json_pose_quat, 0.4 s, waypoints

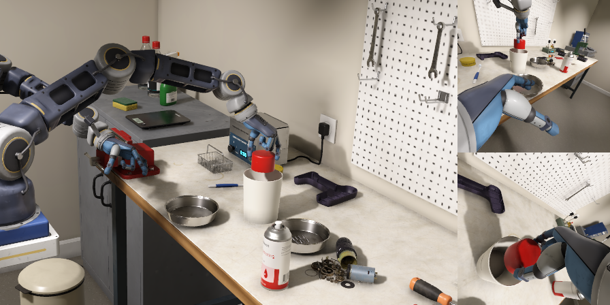R 913 -106 188, 0 0 -100, 71 -71 0, 41, tips 12 2 104, 12 74 105, 5 38 52, -8 37 46. L 578 68 135, -29 -80 -53, -94 34 0, 81, tips 13 11 103, 20 -89 104, 5 -90 105, -8 -34 55. Camera -98 -1566 836, 49 80 -34, 86 -51 4
{"right": {"position": [0.913, -0.106, 0.188], "rotation": [0.001, 0.923, 0.384, -0.001], "gripper": 0.041, "thumb": [0.012, 0.002, 0.104], "index": [0.012, 0.074, 0.105], "middle": [0.005, 0.038, 0.052], "ring": [-0.008, 0.037, 0.046]}, "left": {"position": [0.578, 0.068, 0.135], "rotation": [0.397, 0.501, -0.717, 0.278], "gripper": 0.081, "thumb": [0.013, 0.011, 0.103], "index": [0.020, -0.089, 0.104], "middle": [0.005, -0.090, 0.105], "ring": [-0.008, -0.034, 0.055]}}

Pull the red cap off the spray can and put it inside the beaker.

{"right": {"position": [0.914, -0.105, 0.189], "gripper": 0.026, "thumb": [0.012, 0.016, 0.105], "index": [0.014, 0.060, 0.105], "ring": [-0.008, 0.036, 0.047]}, "left": {"position": [0.579, 0.066, 0.135], "rotation": [0.397, 0.501, -0.717, 0.277], "index": [0.020, -0.090, 0.104]}}
